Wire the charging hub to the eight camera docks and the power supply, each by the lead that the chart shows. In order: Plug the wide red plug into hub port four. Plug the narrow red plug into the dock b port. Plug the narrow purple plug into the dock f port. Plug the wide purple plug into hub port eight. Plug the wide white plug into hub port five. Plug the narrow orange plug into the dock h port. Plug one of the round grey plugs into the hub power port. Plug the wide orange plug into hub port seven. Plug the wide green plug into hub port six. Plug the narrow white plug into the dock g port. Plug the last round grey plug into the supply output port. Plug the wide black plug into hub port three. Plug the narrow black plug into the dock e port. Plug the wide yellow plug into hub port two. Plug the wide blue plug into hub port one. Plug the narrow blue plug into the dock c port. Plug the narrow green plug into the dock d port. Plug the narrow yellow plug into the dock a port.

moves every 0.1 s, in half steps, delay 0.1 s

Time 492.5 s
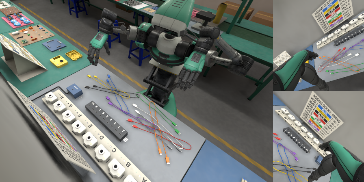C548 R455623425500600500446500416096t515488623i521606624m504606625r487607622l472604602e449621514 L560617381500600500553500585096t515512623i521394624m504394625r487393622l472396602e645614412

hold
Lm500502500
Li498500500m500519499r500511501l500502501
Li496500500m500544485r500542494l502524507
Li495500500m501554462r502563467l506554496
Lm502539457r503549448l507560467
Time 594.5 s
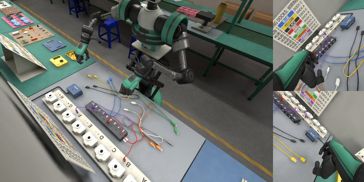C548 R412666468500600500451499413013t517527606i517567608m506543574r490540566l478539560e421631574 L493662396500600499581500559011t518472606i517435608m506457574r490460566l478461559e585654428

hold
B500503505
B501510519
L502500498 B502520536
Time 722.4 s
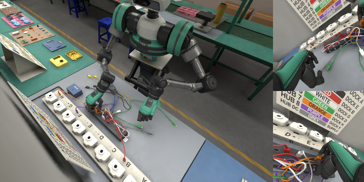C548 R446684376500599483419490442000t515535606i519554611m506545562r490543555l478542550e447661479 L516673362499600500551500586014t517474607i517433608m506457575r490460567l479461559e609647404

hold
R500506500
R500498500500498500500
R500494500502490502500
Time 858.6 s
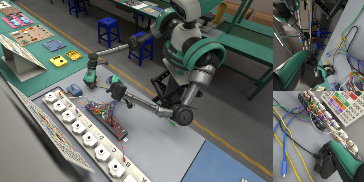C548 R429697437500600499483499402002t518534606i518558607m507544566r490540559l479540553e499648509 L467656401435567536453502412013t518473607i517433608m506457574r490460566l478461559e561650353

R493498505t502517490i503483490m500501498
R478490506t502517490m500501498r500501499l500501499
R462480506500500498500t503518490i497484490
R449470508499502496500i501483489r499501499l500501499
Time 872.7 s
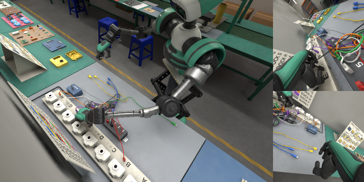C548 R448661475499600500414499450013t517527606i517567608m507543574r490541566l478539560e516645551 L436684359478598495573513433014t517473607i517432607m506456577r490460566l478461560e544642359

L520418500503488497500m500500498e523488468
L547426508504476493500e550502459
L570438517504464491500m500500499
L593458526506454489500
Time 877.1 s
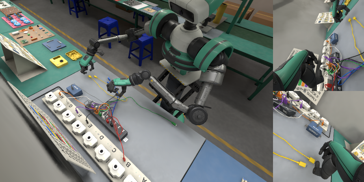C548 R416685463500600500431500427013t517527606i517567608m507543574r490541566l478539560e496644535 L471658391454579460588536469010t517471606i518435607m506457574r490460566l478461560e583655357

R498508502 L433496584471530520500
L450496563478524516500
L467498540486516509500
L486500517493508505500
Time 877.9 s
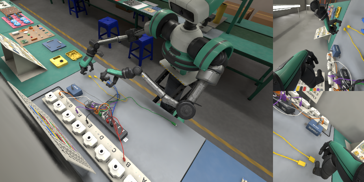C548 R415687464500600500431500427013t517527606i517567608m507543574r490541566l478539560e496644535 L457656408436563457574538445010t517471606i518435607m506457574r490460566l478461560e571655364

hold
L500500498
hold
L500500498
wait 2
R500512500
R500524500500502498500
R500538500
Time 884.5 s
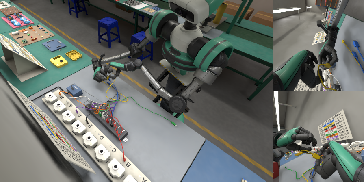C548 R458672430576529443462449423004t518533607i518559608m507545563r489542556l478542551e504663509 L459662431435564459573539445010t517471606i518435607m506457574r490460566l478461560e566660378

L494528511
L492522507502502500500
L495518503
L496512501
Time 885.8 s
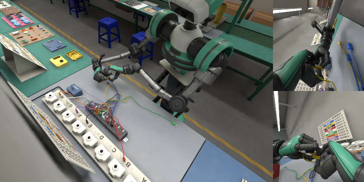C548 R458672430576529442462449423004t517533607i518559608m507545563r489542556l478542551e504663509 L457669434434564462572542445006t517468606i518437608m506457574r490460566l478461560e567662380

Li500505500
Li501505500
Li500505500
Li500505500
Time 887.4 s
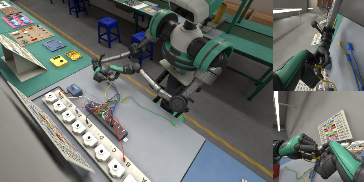C548 R458672430576529443462449423004t517533607i519559608m507545563r489542556l478542551e504663509 L457669434434564462572542445000t517466607i519447609m506456567r490460559l479460554e567662380

Rt501505498i501495497
Rt499499500i498500500 Lm500500497l500499498
Rt500498500i497502500
Rt500497500i499502500 Lt503478485m500499498r499499499l500499499
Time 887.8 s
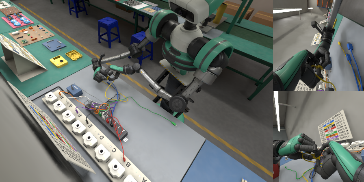C548 R458672430577529443462449423005t517532607i520560608m507545563r489542556l478542551e504663509 L457669434434564462572542445000t517466607i519447609m506456564r490459557l478459552e567662381

Ri499503500
Rt500494501i499507500m500499502r500499501l500499501
Rt500496500i498506500m500499505r500499504l500500503 Lm500499500r500498499l500500499
Rm500500506l500499504
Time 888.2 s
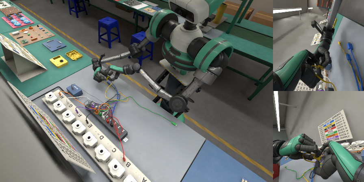C548 R458672430577529443462449423014t517527607i518567608m507544565r490541558l478541553e504663509 L457669434434564462572542445000t517466607i519447610m506455563r490458556l478458551e567662380

Ri499501499m499500506r500499507l501498506
Rm499500505l501498503
Rm500499505r500499504l501499503
hold
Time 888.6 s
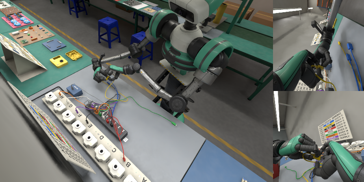C548 R458672430576529443462449423015t517526607i517568608m506544572r490540565l478539558e504663509 L457669434434564462572542445000t517466607i519447610m506455563r490457556l478458551e567662381

R498500500r500500501
R496500501l500500501
R491500504
R484500509
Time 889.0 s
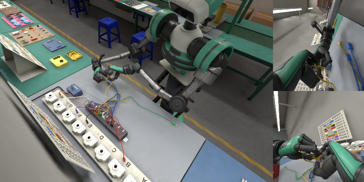C548 R457672431577529443462449423015t517526607i517568607m507544574r490540566l478539559e503663509 L457669434433564462572542445000t517466607i519447610m506455563r490457556l478458551e567662381

R468502514
R455502519l501500500
R455504521
R463502519
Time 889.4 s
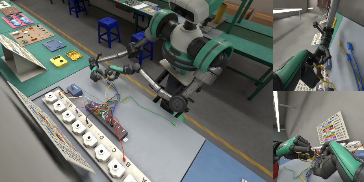C548 R450672433576529442461449423015t517526607i517568607m507544574r490540566l479539559e499660507 L457669434433564462572542445000t517466607i519447610m506455563r490457556l478458551e567662381

R479500512
hold
hold
hold
R498496508505502503500t501503500i500498500 L507500487504494499500
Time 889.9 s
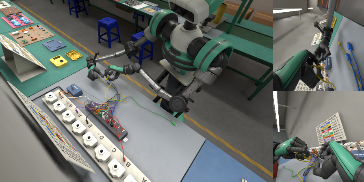C548 R447672436576529442461449423015t517526607i517568607m507544574r490540566l479539559e495657505 L457669434433564462572542445000t517466607i519447610m506455563r490457556l478458551e567662381

R496494518512504509500t501506498i501495498m500500499l500500499 L518498473509486498500
R493486533523510519500t500502500i500498500m499500500l500500501 L533498450515472495500
R495482544533514527500t500502499i500497499l500500501 L546498430522460492500e537518498
R500480549540516533500t501508497i502492497m500500498r500500498l500500498 L556498412526452491500
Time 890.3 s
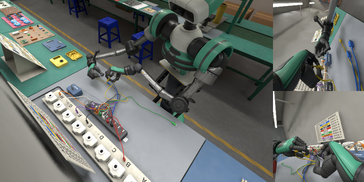C548 R445671440571542443462454419009t517530606i518565607m506543574r490540566l479539560e498657515 L461669427440569459579544458000t517466607i519447610m506455563r490457556l478458551e573665380

R507486544543518536500t500499500i500500501m500500501r500500501l501500500e525480602 L561498405529448490500
R513494535545520536500t500503499i500496499m500500499r500500499l500500499 L564500403529444490500
R520500529545520536500t500496502i499503502m500500502r500500501l500500501 L562498401529444488500
R524500523545518538500m500500501 L558496400529444488500
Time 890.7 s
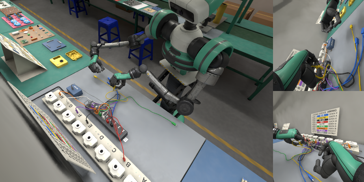C548 R446671449550573453460471413003t518533605i518561606m506543573r490540565l479539559e503652534 L474669408460581457590543497000t517466607i519447610m506455563r490457556l478458551e582669381

R524502521545518538500 L551496396529446490500e518506504
R524502521545518536500 L537496395527450489500e501498494
R524504521545518536500 L519496392524454491500e485484472
R523504519543518536500 L500492385522456490500e470476469
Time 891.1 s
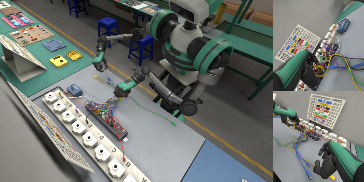C548 R449672453526592472455486412008t518530606i518563607m506543574r490540566l478539559e506645545 L482669390479590463588534532000t517466607i519447610m506455563r490457556l478458551e584670381

R521504517538516533500 L489492377522456490500e462476476
R516502514530512523500 L487498381524458491500e461476483
R510502510519508514500 L489508389522460492500e466472468
R503498505510504508500 L495524409520464494500e480476471
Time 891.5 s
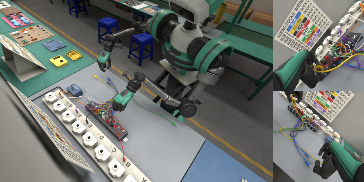C548 R453673458502600498447499415008t518530606i518563607m506543574r490540566l478539559e506635552 L482669364496597477574519565000t517466607i519447610m506455563r490457556l478458551e576664374

R502500502 L503542429515470495500e491488484
L507550457511478496500
L508546473507484497500
L505534487
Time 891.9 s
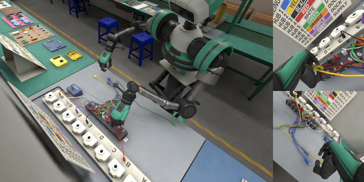C548 R453673458500600501446500416008t518530606i518563607m506543574r490540566l478539559e506635552 L482677351503599487560509579000t517466607i519447610m506455563r490457556l478458551e575663373

L501520496
L500510500500500500500
hold
hold
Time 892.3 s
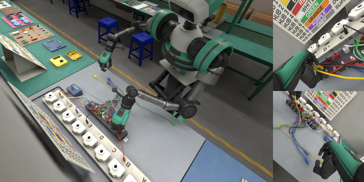C548 R453673458500600500446500416008t518530606i518563607m506543574r490540566l478539559e506635552 L482681350504599488558508581000t517466607i519447610m506455563r490457556l478458551e576663373

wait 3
L502498500
hold
hold
L500498500
hold
hold
L497504503498500500500
L493506505498500502500
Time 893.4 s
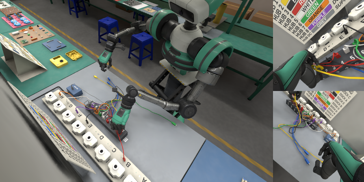C548 R453673458500600500446500416008t518530606i518563607m506543574r490540566l478539559e506635552 L482681350504599488558508581000t517466607i519447610m506455563r490457556l478458551e576663373

L487508501498500502500
L487506495
L486502489
L487500485
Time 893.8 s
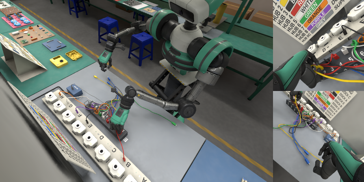C548 R453673458500600500446500416008t518530606i518563607m506543574r490540566l478539559e506635552 L480682351503599486558509581000t517466607i519447610m506455563r490457556l478458551e575663374

L489498485
L492498490
L497498497
L502498502
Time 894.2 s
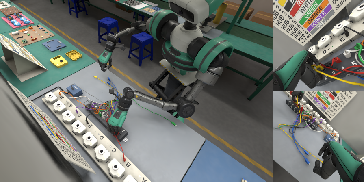C548 R453673458500600500446500416008t518530606i518563607m506543574r490540566l478539559e506635552 L478682348503599486558509581000t517466607i519447610m506455563r490457556l478458551e573662373

hold
hold
hold
L502502500496500501500
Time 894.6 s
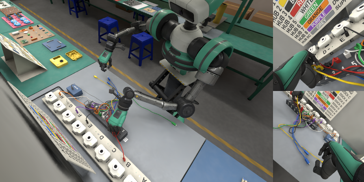C548 R453673458500600500446500416008t518530606i518563607m506543574r490540566l478539559e506635552 L478682348503599486558509581000t517466607i519447610m506455563r490457556l478458551e573662373

L502504500
L502508500496496501500
L502510498498494500500
L502512500498492500500e498498500
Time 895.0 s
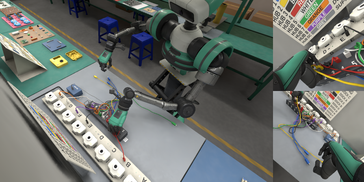C548 R453673458500600500446500416008t518530606i518563607m506543574r490540566l478539559e506635552 L478683348503599484557512581000t517466607i519447610m506455563r490457556l478458551e574663373

L500512500500494500500e499496494
L500510500500508500500e511498486
L500510500500522500500
L500512500500514500500
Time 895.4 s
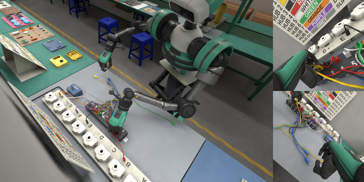C548 R453673459500600500446500416008t518530606i518563607m506543574r490540566l478539559e506635552 L478684348502599483558513580000t517466607i519447610m506455563r490457556l478458551e574662372

L500512500502498498500
L500510500502492498500
hold
hold
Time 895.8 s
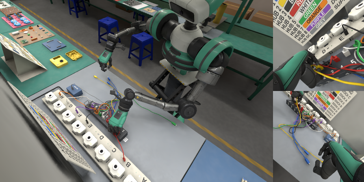C548 R453673459500600500446500416008t518530606i518563607m506543574r490540566l478539559e506635552 L478684348502599483559512580000t517466607i519447610m506455563r490457556l478458551e575662372

hold
L500516500498502500500
L500522500496504499500
L500528500
L500530500
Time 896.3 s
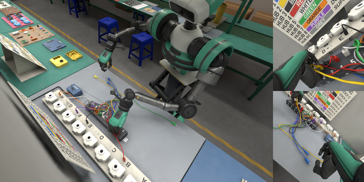C548 R453673459500600500446500416008t518530606i518563607m506543574r490540566l478539559e506635552 L478685348501598482560514579000t516465606i519446610m506455563r490457556l478458551e576663372

L500528498
L500528498
hold
hold
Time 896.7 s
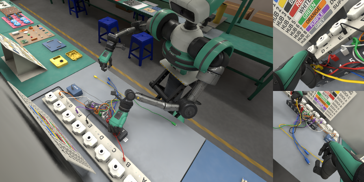C548 R454673459500600500446500416008t518530606i518563607m506543574r490540566l478539559e506635552 L478686348501598481560515579000t516465606i519446610m506455563r490457556l478458551e576663372

hold
R497508497500506500500 L500522498500500498500t504480488i505522482m500501501r500500501l500500501
R497518497500514500500 L500516498t503490496i502510491m500501505r500502503l500500503
R498536498500528498500 L502510500t502501500i500495497m500500506r500503505l501502507
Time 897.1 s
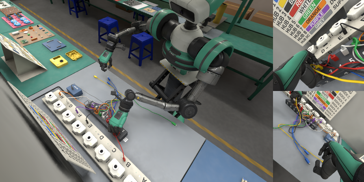C548 R454674459500600500444500417008t518530606i518563607m506543574r490540566l478539559e506635552 L478686348500598481560515579000t516465606i519446610m506455563r490457556l478458551e576663372

R498546500500538498500 L500502500500500500500t501506501i498489499m500501508r500502509l501502504
R500552502500542500500 L500496500t501508501i498488500m500501507l500501502
R502548502500540502500 L500490500i498490500m500501504r500500504l500500502
R502536502500532502500 L504486499t500502500i499497500m500500502
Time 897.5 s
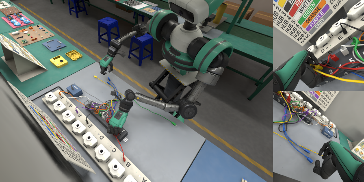C548 R453683459501600500425500434008t518530606i518563607m506543574r490540566l478539559e510641551 L478686348501598481560515579011t517471606i518435608m506457573r490460565l478460556e577663372

R502524500500522500500 L505474497t500499500i500501500
L512454492l501500501
L517436489498502500500
R500500500 L518428492496508501500
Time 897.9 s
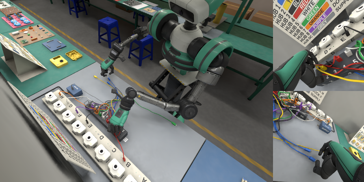C548 R453687459501600499417500444008t518530606i518563607m506543574r490540566l478539559e513646549 L480680347500598481560515579011t517471606i517434607m506457574r490460566l479460558e576662371

L516434499493518503500l500501501e512488472
L508452512489530504500
L498470526485542505500l500500501
L494484538481550504500
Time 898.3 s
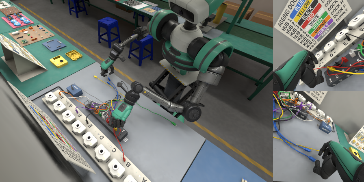C548 R453687459500600499417500444008t518530606i518563607m506543574r490540566l478539559e512646549 L482668348495597475571521568011t517471606i517434607m506457574r490460566l479461559e579661366

L491488541478554506500
L489492543478556506500
L489492543480556508500
L489492541480554508500
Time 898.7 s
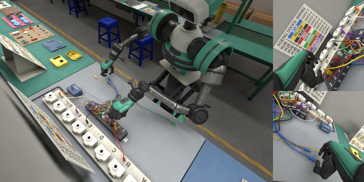C548 R453687459500600499417500444008t518530606i518563607m506543574r490540566l478539559e512646549 L479665357478591465590533529011t517471606i517434607m506457574r490460566l479461560e589660361

L490492539482552506500
L489492541480552506500
L487490540480554508500e528470463
L487490542480556508500
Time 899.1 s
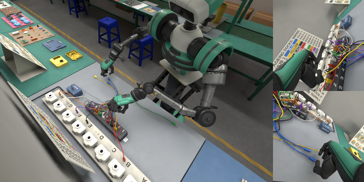C548 R453687459500600500417500444008t518530606i518563607m506543574r490540566l478539559e512646549 L477664364463585463593537495011t517471606i517434607m506457574r490460566l479461560e594658357

L489490541480556506500
L489492543480558506500
L486490544480558506500
L486490544480558508500
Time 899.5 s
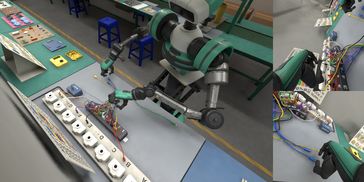C548 R453687459500600500417500444008t518530606i518563608m506543574r490540566l478539559e513646549 L475662373446578469581538455011t517471606i517434607m506457574r490460566l479461560e598650349

L488490545480558508500
L489490543480556506500
L489490543480556506500
L488490545480558506500
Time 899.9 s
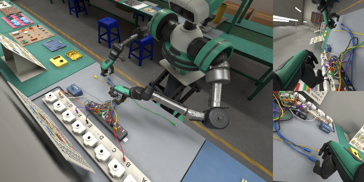C548 R453687459500600500417500444008t518530606i518563607m506543574r490540566l478539559e513646549 L472660384432571483552531420011t517471606i517434607m506457574r490460566l479461560e594637341

L489490543480558506500
L489488543480556506500
L488490545480556506500
L491488543480554508500
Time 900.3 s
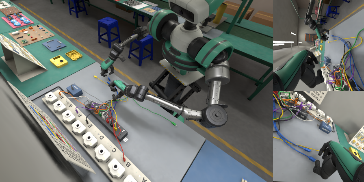C548 R453687459500600500417500444008t518530606i518563608m506543574r490540566l478539559e512646549 L470658391426567498521521405011t517471606i517434607m506457574r490460566l479461560e588632339

L492490539482550506500
L494492529487538505500
L496496520491524502500
L498498508496512501500
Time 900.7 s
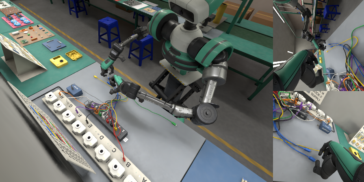C548 R453687459500600500417500444008t518530606i518563608m506543574r490540566l478539559e512646549 L468656399425564514489509401011t517471606i517434607m506457574r490460566l479461560e578634343

hold
hold
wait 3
L500502500
hold
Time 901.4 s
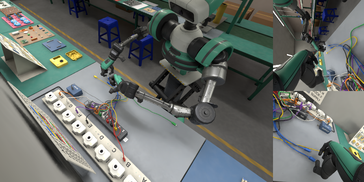C548 R453687459500600500417500444008t518530606i518563607m506543574r490540566l478539559e513646549 L468656400425564515487509401011t517471606i517434607m506457574r490460566l479461560e578634344

hold
hold
R500512500
R500524500502500500500
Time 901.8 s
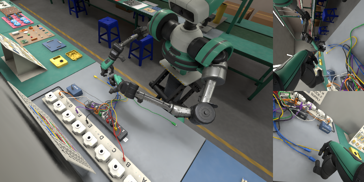C548 R453687459500600500417500444008t518530606i518563607m506543574r490540566l478539559e513646549 L468657400425564515487509401011t517471606i517434607m506457574r490460566l479461560e578634344

R500538500
R500540502
R500536502
R500526500
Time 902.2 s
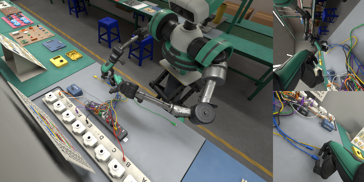C548 R453694459500600500417500444008t518530606i518563607m506543574r490540566l478539559e514648548 L468657400425564515487509401011t517471606i517434607m506457574r490460566l479461560e578634344

R500518500
R500512500
R500508500
hold
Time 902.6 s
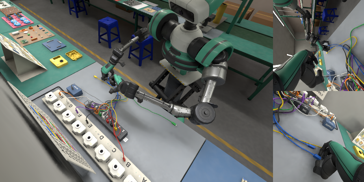C548 R453697459500600500417500444008t518530606i518563607m506543574r490540566l478539559e515649547 L468657400425564515487509401011t517471606i517434607m506457574r490460566l479461560e578634344

Ri499501501
Ri499501502
hold
Rt500505500i500497501
Ri500496501
hold
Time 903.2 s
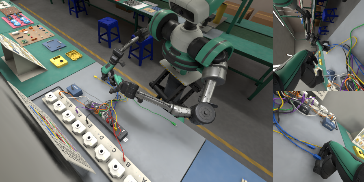C548 R453697459499600500417499444004t518534606i518561607m506543574r490540566l478539559e515649547 L468657400425564515487509401011t517471606i517434607m506457574r490460566l479461560e578634344

Rt500502500i501496501
Ri501496500
Rt500502500i501496500
Rt500502500i500496501
